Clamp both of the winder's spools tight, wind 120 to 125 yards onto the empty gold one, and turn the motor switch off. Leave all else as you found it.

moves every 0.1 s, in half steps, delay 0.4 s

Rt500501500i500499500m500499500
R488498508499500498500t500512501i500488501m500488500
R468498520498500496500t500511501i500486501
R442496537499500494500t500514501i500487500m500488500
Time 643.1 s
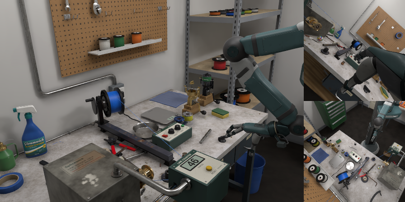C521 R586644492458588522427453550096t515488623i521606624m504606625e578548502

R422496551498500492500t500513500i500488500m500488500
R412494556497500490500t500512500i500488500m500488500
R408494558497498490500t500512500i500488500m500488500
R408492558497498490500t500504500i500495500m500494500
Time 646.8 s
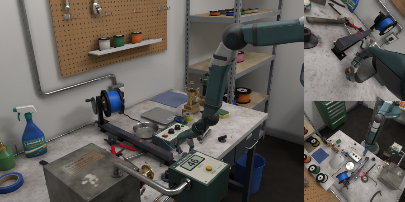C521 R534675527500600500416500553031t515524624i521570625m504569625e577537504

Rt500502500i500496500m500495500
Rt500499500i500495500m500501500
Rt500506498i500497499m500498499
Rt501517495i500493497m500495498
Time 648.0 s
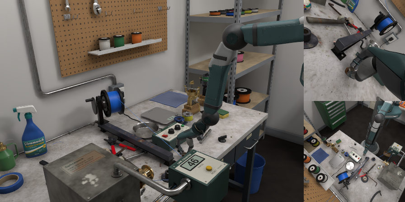C521 R534675527500600500416500553016t516531624i521563625m504561625e577537504

R500440500503502505500t501508497i499496498m500497499
R497422504502504508500t501509497i500495498
R493412512498514514500t501510497
R486410522493524521500t501511496i500494498m500496499
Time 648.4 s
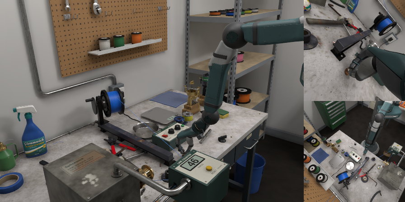C521 R534673527500600500416500554007t515536623i521558624m504559624e577536504

R479414530488532526500
R474420537484536530500t501513495i499492497
R472424538481538534500
R471424541479538535500t502514495i499491497m501495498
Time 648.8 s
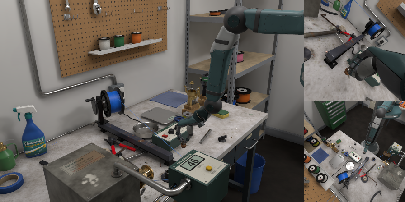C521 R532656528491600500420492559007t516537623i521558624m504559624e577522504

R471424541480536536500t502515494i499490496
R473426540480534536500t502516493
R472426538479532539500t502517492i499489495m500494497
R472426538477532540500
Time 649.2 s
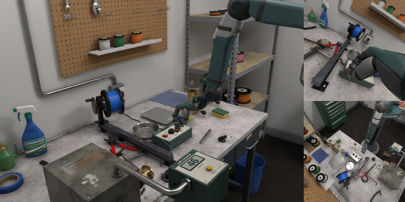C521 R526639536468594494441485579006t516537622i521559624m504559624e580511506

R470426539477530540500
R470428539477528540500
R469430537475526541500
R469430537476524543500
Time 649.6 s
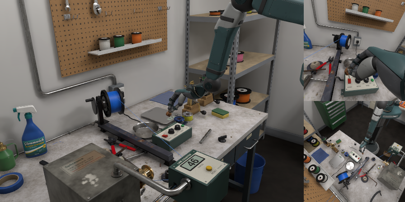C521 R519623544441581491467486593006t516537622i521558624m504559624e583503507

R471440532478520537500
R478456524483514528500
R487472515491508518500
hold
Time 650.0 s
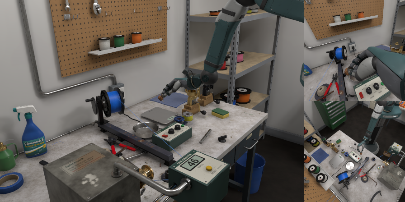C521 R511607552419558493489497599006t516537622i521558624m504559624e585499507

hold
R500500500500500500500
hold
B500500502
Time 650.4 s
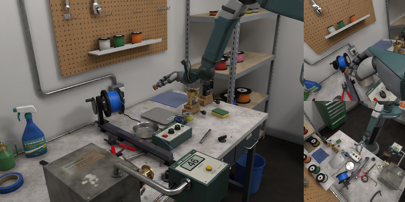C521 R507598556409542496498506600006t516537622i521558624m504559624e586497507

B500500507
B500500516
B500500524
R499500498 B500500532
B500500538
R499500498 B500500545
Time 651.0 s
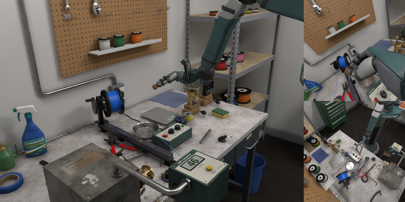C521 R506598555409542495497506600006t516537622i521558624m504559624e586497506

B500500552
B500500559
R501498498 B500500564
B500500569
